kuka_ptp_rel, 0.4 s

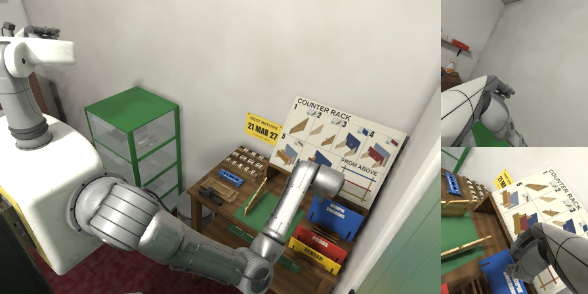R joints 28 32 9 94 38 -79 -30, 710 -470 193, 23 -19 -95, 87 49 11, 20, tips 16 32 134, 25 69 135, 6 69 135, -11 43 72. L joints -14 67 79 137 -115 85 -84, 386 490 597, 90 -25 -35, -34 -91 -23, 104, tips 9 10 133, 25 -112 135, 6 -113 135, -11 -113 131. Torso joints 799. Base. Camera -112 -583 947, 66 45 -61, 60 -80 5

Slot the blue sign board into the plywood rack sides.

R: PTP_REL {A1 2.79, A2 -1.87, A3 -0.93, A4 -6.42, A5 -14.48, A6 3.58, A7 11.65}
